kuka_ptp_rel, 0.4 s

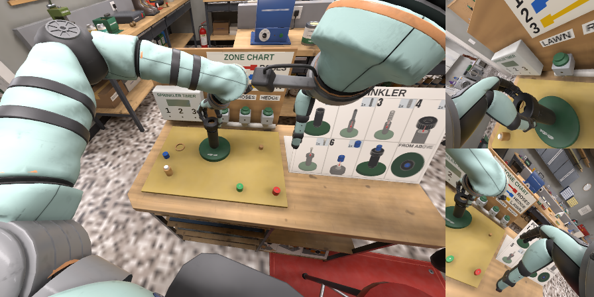R joints 130 51 -81 120 -123 103 -113, 405 -15 322, 0 0 -100, 100 0 0, 81, tips 13 -10 103, 18 89 104, 3 90 105. L joints 110 55 -103 99 119 -115 173, 536 229 161, -1 0 -100, -34 -94 1, 50, tips 13 -8 105, 18 -70 105, 3 -71 105. Torso joints 229. Camera 146 29 529, 59 25 -76, 34 -94 -5

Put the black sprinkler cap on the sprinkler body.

L: PTP_REL {A1 -1.85, A2 -0.74, A3 -0.36, A4 0.00, A5 -2.23, A6 1.52, A7 0.45}
L: GRIP(35.5)
